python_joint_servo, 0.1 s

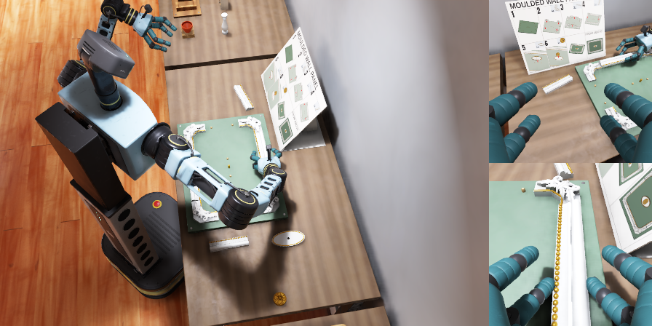R joints 56 99 -96 111 165 -28 -17, 410 -339 58, 53 63 -57, 76 -65 0, 59, tips 19 -38 131, 19 38 131, -19 23 132, -19 -24 132. L joints 32 35 7 132 -94 96 -96, 426 153 348, 43 -73 -53, -86 -50 0, 63, tips 19 40 131, 19 -39 131, -19 -39 131, -19 39 131. Torso joints 682. Base. Camera -342 -865 1486, 40 34 -85, 65 -76 1
right.servo_j([0.982, 1.728, -1.667, 1.935, 2.884, -0.484, -0.293])
right.gripper.move(0.059)
right.move_thumb(0.019, -0.038, 0.131)
right.move_index(0.019, 0.038, 0.131)
right.move_middle(-0.019, 0.023, 0.132)
right.move_ring(-0.019, -0.024, 0.132)
left.servo_j([0.552, 0.613, 0.122, 2.308, -1.645, 1.683, -1.682])
left.gripper.move(0.063)
left.move_thumb(0.019, 0.040, 0.131)
left.move_index(0.019, -0.039, 0.131)
left.move_middle(-0.019, -0.039, 0.131)
left.move_ring(-0.019, 0.039, 0.131)
torso.move(0.682)
base.move(0.000, 0.000, 0.000)

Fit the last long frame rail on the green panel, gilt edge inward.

right.servo_j([1.043, 1.710, -1.742, 1.916, 2.890, -0.480, -0.312])
right.move_index(0.019, 0.037, 0.131)
right.move_middle(-0.019, 0.004, 0.126)
right.move_ring(-0.019, -0.005, 0.126)
left.servo_j([0.552, 0.613, 0.121, 2.307, -1.646, 1.683, -1.682])
left.move_middle(-0.019, -0.040, 0.131)
left.move_ring(-0.019, 0.040, 0.131)
